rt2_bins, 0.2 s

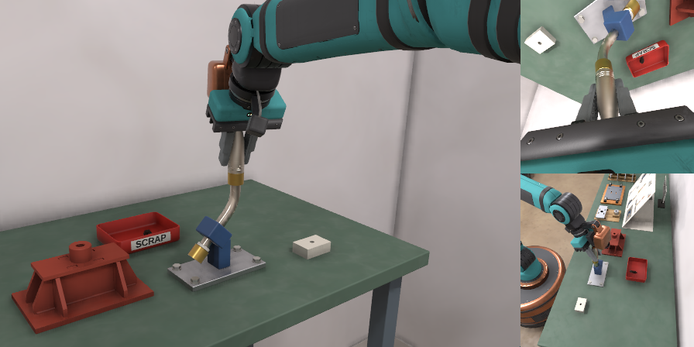R 640 -113 994, 46 -9 -88, 19 98 0, 26. Camera -84 340 1222, 78 -55 -29, -56 -82 3

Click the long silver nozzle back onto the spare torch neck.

0 128 128 128 128 128 128 255
